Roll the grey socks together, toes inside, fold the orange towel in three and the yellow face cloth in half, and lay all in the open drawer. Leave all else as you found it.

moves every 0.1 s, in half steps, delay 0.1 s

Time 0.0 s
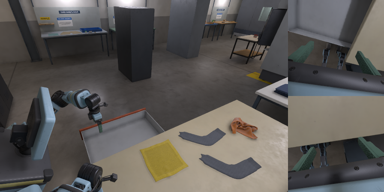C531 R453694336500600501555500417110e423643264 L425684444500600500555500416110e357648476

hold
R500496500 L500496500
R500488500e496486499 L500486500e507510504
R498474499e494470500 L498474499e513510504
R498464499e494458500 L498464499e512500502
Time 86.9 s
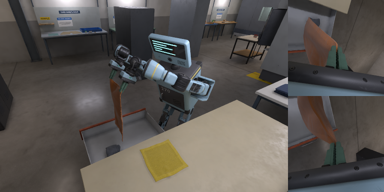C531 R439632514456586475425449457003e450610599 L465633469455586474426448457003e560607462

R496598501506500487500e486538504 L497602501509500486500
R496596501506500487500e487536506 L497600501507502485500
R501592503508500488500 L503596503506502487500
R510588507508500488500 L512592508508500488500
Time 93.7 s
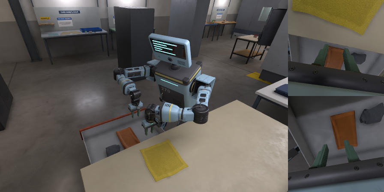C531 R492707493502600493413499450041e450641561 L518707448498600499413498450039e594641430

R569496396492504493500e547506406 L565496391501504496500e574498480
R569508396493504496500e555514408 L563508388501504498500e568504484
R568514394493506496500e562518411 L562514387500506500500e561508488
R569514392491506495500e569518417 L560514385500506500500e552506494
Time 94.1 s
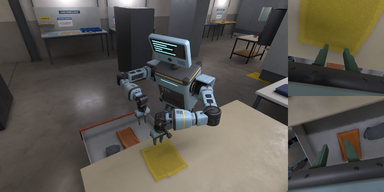C531 R507708471506599488412500453041e462643541 L532708424499600500412500453039e609642427

R568518394491506495500e576522421 L560520387500506500500e544510495
R565516395490506497500e582522428 L557516388498506499500e535510497
R563518403490506497500e584522435 L555516396498506499500e523510499
R555514413490506497500e580516446 L549512407500506500500e515506500
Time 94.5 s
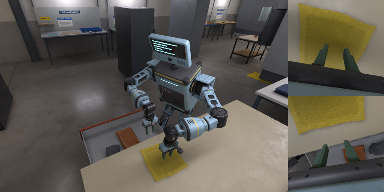C531 R520711451509598483410501457041e475646529 L543711403500600500410500457039e615643426

R536510440 L535510438
R517506468496502499500 L519506468
R504502489 L504500489
hold
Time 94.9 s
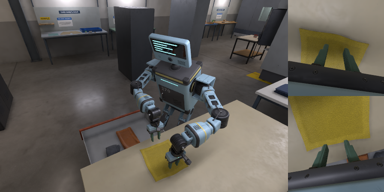C531 R527713440510597480409501459041e488649520 L549713391500600501409500459039e617645426

hold
L500500500
R498502499
R500508500 L500506500
R501518498 L500518500
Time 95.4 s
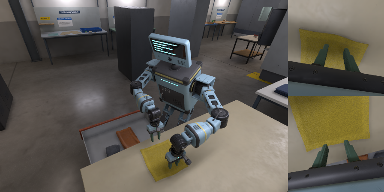C531 R527713440510597479409501459041e488650520 L549713391500600500409500459039e617645426

R503538497499500502500 L502536501498502499500
R503554497 L502552501
R505560497 L502560501
R504554499 L502556501
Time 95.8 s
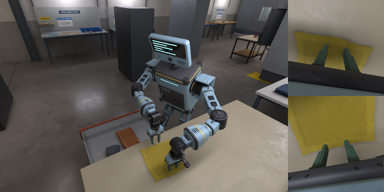C531 R528723439509597479409500459041e491656520 L550723391500600500409500459039e616650426

L502542501
R501504504 L502526501
L500512500
R500500500 L499508502
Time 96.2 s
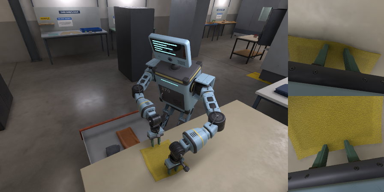C531 R528727440509597479409500459041e491657520 L550730391500600500409500459039e615653427

hold
hold
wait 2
R500504500
R501508498 L500504500
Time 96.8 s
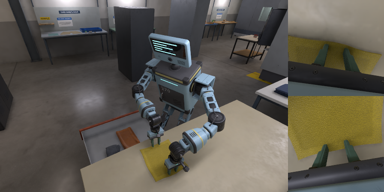C531 R528727440509597479409500459041e492658520 L550730391500600499409500459039e615653427

R501508498
R501506498 L500506500
hold
R499504497 L500504500
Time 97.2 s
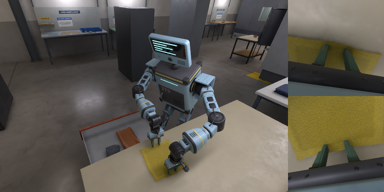C531 R528729440509597479409500459041e492659520 L550730391500600499409500459039e615653427

R499504497
hold
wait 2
R500502500
R501506498
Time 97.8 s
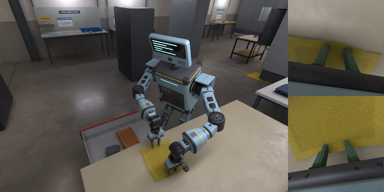C531 R528729439509597479409500459041e493659520 L550730391500600499409500459039e615653427

R501508498
R501506498
R501506498500500500497
R501506498
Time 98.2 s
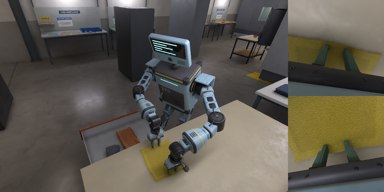C531 R528730439509597479409500459041e493660520 L550730391500600499409500459039e615653427

hold
hold
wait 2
R500506500500500500490 L499506502500500500490
R497508501500500500490 L499508502500500500490
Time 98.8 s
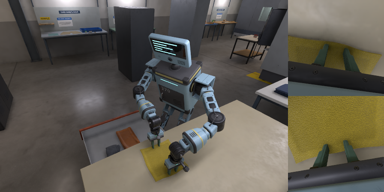C531 R528731439509597479409500459030e493660520 L550730391500600499409500459035e615653427

R497508501500500500490 L499508502500500500490
R497508503502500501490 L499508502500500500490
R497508503502500501490 L499508504500500500490
R497508503500500500491 L501508504501500498490
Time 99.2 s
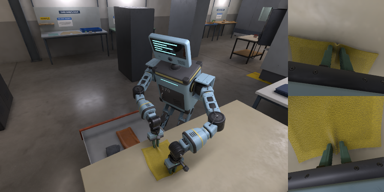C531 R528731440509597479409500459011e493660520 L549730392500600499409499459016e615653427

R497508503500500500494 L501508504501500498492
R497508503502500501495 L499506502502500501495
R497502503 L499500502
R497490501 L500490500
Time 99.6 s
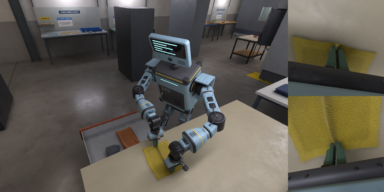C531 R528731440509597479409500459005e492660520 L549730392500600500409499459004e615653427

R498464499 L501464498
R500434500500502500490 L501436498
R502418507 L500420506500500500490
R499416516502500501500e475450505 L499418516
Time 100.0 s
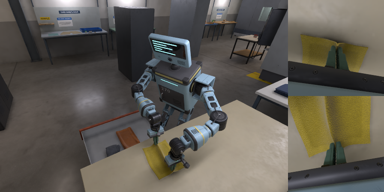C531 R528719440509597479409499460004e489654520 L549718393499600500409499459004e618648426

R491422533504500501500e464448514 L491422533
R487428548506500502500 L487428548
R485436554506500502500 L485436554e504466499
R485446552506500502500 L486446550
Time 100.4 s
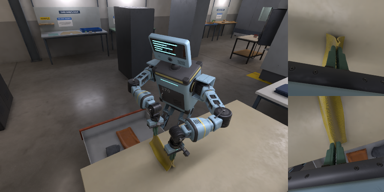C531 R526703449507598482409499460004e481644524 L547702402500600499409499459004e621641426

R490462537 L491464535
R494482519504500501500 L494482519
R498494506 L498494506
hold
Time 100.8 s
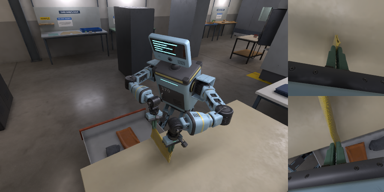C531 R524697454507599484409500460004e477641527 L545697407500600500409500459004e621639426

hold
hold
R499500502 L499500502
R498500508 L497500510501500498500
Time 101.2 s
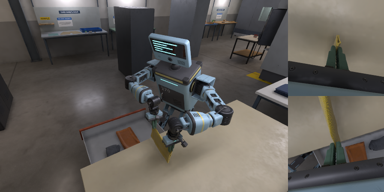C531 R524697454507599484409500459004e477641527 L545697407500600500409500459004e621639426

R493500523503500499500 L495500523
R483500553505498497500 L487500555503498497500
R475500584506496496500e442498551 L479500586504498495500
R468500607508496496500e430496568 L473498609504498493500e470492501
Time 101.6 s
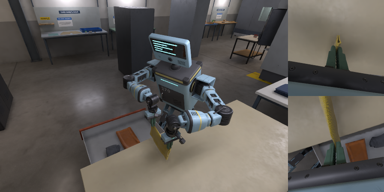C531 R521697465509599487409502458004e469641533 L543697418502600501409503458004e618639426

R463500616510496495500e431498578 L472498619504496493500e461490502
R463500621510496495500e435500584 L471498623504496493500e450494505
R463500621510496495500e440502590 L471500623505496491500e441496508
R465502621510494495500e447504592 L471500623505496491500
